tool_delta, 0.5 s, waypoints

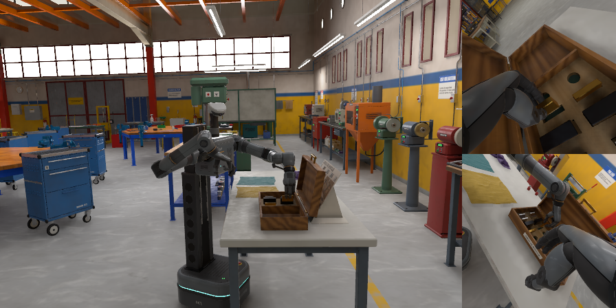R -50 383 1814, 1 100 0, 93 -1 38, 60, tips 17 9 124, 27 85 125, 6 85 125, -13 40 67. L 311 539 1919, 1 99 12, 5 -12 99, 8, tips 17 -35 123, 25 -59 124, 6 -59 124, -14 -43 56. Base. Camera 1429, 0 15 99, 100 3 0

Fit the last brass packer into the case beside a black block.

R500501499500500500499t500500500i500500500r500500499 L500500520501500500492t503478491i499514494m500511495r500500500 B500500500
